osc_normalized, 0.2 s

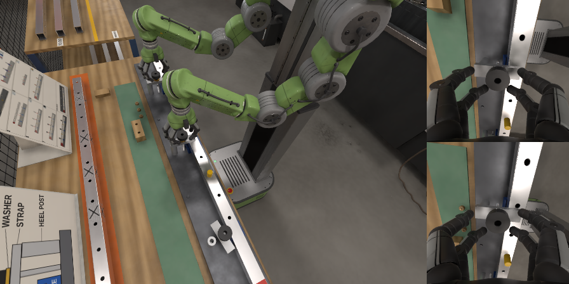R 434 -319 108, 0 0 -100, -99 -12 0, 77, tips 18 -50 147, 18 43 146, -18 29 146, -18 -29 146. L 434 61 109, 0 0 -100, -100 -4 0, 75, tips 19 42 146, 18 -49 147, -18 -25 146, -18 25 146. Base. Camera 560 503 752, -29 -48 -83, -91 41 8

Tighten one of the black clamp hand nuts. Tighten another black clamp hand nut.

[-0.003, -0.028, 0.020, 0.002, 0.002, 0.063, -0.06, 0.000, 0.000, 0.000, 0.000, -0.039, 0.001, 0.000, -0.037, 0.000, 0.000, 0.037, 0.000, 0.000, -0.022, 0.017, -0.003, 0.003, 0.019, 0.15, 0.000, -0.058, 0.005, 0.000, 0.060, 0.000, 0.000, 0.032, 0.001, 0.000, -0.032, 0.001, 0.000, 0.000, 0.000]
